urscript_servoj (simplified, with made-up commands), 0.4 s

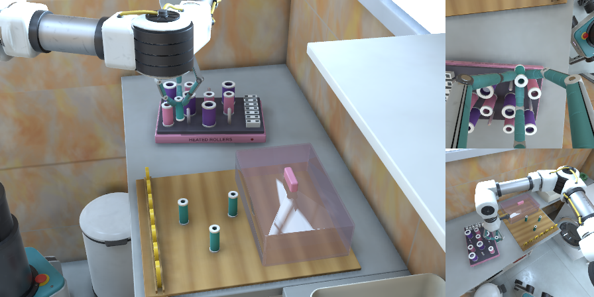R joints 93 66 -96 106 -90 86 111, 462 -289 965, -1 0 -100, -33 94 1, 15, tips 0 -13 199, 14 8 199, -12 7 199. Torso joints 391. Base. Camera -327 -1226 1678, 58 57 -58, 71 -71 0
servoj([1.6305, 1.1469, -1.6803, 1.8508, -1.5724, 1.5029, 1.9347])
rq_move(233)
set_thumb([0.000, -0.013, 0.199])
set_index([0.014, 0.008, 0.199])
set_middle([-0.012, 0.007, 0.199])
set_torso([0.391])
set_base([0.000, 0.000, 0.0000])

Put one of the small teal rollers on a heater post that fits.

servoj([1.6487, 0.8899, -1.6447, 1.5205, -1.5345, 1.5454, 1.8608])
rq_move(254)
set_thumb([0.000, -0.003, 0.196])
set_index([-0.001, 0.000, 0.193])
set_middle([0.002, 0.001, 0.194])
set_base([0.000, 0.000, 0.0003])
